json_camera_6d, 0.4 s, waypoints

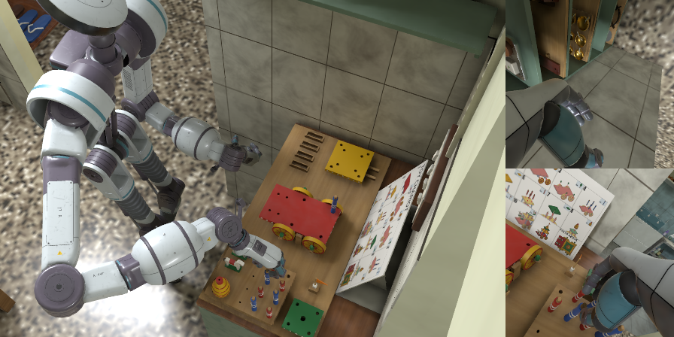R 42 296 1690, 4 54 84, 90 35 -26, 24, tips 21 36 154, 34 80 154, 9 80 154. L -39 -101 2292, -15 -59 79, -73 -48 -49, 56, tips 22 -19 153, 30 -96 155, 6 -96 154. Base. Camera 2585, -3 -54 -84
{"right": {"position": [0.042, 0.296, 1.690], "rotation": [0.436, -0.767, 0.471, 0.899, 0.349, -0.264], "gripper": 0.024, "thumb": [0.021, 0.036, 0.154], "index": [0.034, 0.080, 0.154], "middle": [0.009, 0.080, 0.154]}, "left": {"position": [-0.039, -0.101, 2.292], "rotation": [-0.673, 0.648, 0.358, -0.725, -0.480, -0.494], "gripper": 0.056, "thumb": [0.022, -0.019, 0.153], "index": [0.030, -0.096, 0.155], "middle": [0.006, -0.096, 0.154]}, "base": [0.000, 0.000, 0.000]}

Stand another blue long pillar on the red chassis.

{"right": {"position": [0.043, 0.312, 1.715], "rotation": [0.442, -0.760, 0.477, 0.897, 0.362, -0.255], "gripper": 0.024, "thumb": [0.021, 0.037, 0.153], "index": [0.034, 0.080, 0.154], "middle": [0.009, 0.080, 0.154]}, "left": {"position": [-0.039, -0.101, 2.292], "rotation": [-0.673, 0.647, 0.358, -0.725, -0.480, -0.494], "gripper": 0.056, "thumb": [0.022, -0.020, 0.153], "index": [0.030, -0.096, 0.155], "middle": [0.006, -0.096, 0.154]}, "base": [0.000, 0.000, 0.000]}
